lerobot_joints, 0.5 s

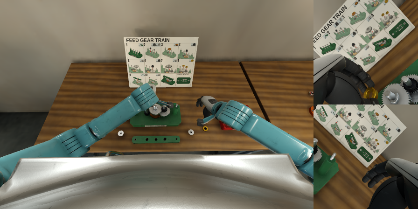R joints 7 47 -41 132 8 -78 57, 345 -212 166, 0 0 -100, 100 0 0, 72, tips 15 3 125, 24 90 125, 6 90 125. L joints 27 10 -56 105 -4 -91 57, 411 19 166, 0 1 -100, -100 0 0, 20, tips 15 -28 124, 24 -62 125, 6 -65 125. Torso joints 517. Base. Camera 86 -2 697, 50 -1 -87, -1 -100 0
{"right_j1.pos": 6.8, "right_j2.pos": 47.0, "right_j3.pos": -41.0, "right_j4.pos": 131.8, "right_j5.pos": 7.7, "right_j6.pos": -78.0, "right_j7.pos": 57.2, "right_grip.pos": 75, "right_thumb_x.pos": 15.3, "right_thumb_y.pos": 2.8, "right_thumb_z.pos": 124.6, "right_index_x.pos": 24.3, "right_index_y.pos": 89.8, "right_index_z.pos": 125.0, "right_middle_x.pos": 6.1, "right_middle_y.pos": 90.1, "right_middle_z.pos": 125.2, "left_j1.pos": 26.6, "left_j2.pos": 9.6, "left_j3.pos": -56.5, "left_j4.pos": 104.8, "left_j5.pos": -4.4, "left_j6.pos": -90.9, "left_j7.pos": 56.7, "left_grip.pos": 21, "left_thumb_x.pos": 15.1, "left_thumb_y.pos": -28.4, "left_thumb_z.pos": 124.1, "left_index_x.pos": 24.5, "left_index_y.pos": -61.7, "left_index_z.pos": 125.3, "left_middle_x.pos": 5.7, "left_middle_y.pos": -64.5, "left_middle_z.pos": 124.9, "t1.pos": 516.8, "forward.pos": 0.0, "left.pos": 0.0, "turn_left.pos": 0.0}

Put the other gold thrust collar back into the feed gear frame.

{"right_j1.pos": -5.4, "right_j2.pos": 55.6, "right_j3.pos": -38.0, "right_j4.pos": 122.0, "right_j5.pos": 3.4, "right_j6.pos": -56.5, "right_j7.pos": 61.8, "right_grip.pos": 76, "right_thumb_x.pos": 15.4, "right_thumb_y.pos": 2.0, "right_thumb_z.pos": 124.5, "right_index_x.pos": 24.3, "right_index_y.pos": 90.0, "right_index_z.pos": 125.0, "right_middle_x.pos": 6.1, "right_middle_y.pos": 90.3, "right_middle_z.pos": 125.2, "left_j1.pos": 26.3, "left_j2.pos": 6.9, "left_j3.pos": -58.2, "left_j4.pos": 99.4, "left_j5.pos": -6.5, "left_j6.pos": -87.5, "left_j7.pos": 58.5, "left_grip.pos": 5, "left_thumb_x.pos": 16.8, "left_thumb_y.pos": -44.8, "left_thumb_z.pos": 119.3, "left_index_x.pos": 22.7, "left_index_y.pos": -52.9, "left_index_z.pos": 122.6, "left_middle_x.pos": 5.5, "left_middle_y.pos": -56.8, "left_middle_z.pos": 122.1, "t1.pos": 516.0, "forward.pos": 0.0, "left.pos": -0.1, "turn_left.pos": 0.0}
